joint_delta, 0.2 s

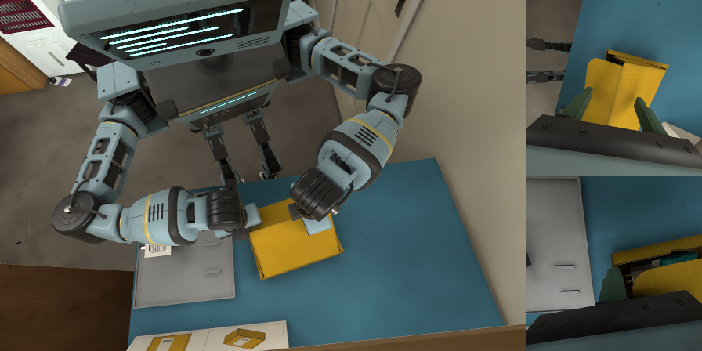R joints 126 29 -88 104 -83 90 -102, 482 -86 95, 1 6 -100, 4 100 6, 0. L joints 134 19 -89 82 107 -101 -28, 525 72 172, -8 2 -100, 100 -6 -8, 75. Torso joints 374. Base. Camera 647 -31 798, -38 6 -92, 36 93 -9

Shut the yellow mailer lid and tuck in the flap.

R499498499497502501499500 L487516497539482521513491 B500500500
